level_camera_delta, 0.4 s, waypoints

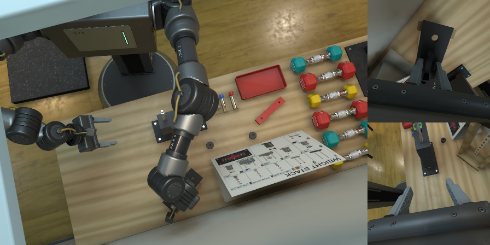R -251 1026 159, 62 76 18, 28 0 -96, 72. L 0 1081 -43, 0 100 1, -76 0 65, 25. Base. Camera 1311, 0 98 18, 100 0 0

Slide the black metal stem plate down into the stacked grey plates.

R499499502500500500500 L487425541499509500475 B500500500
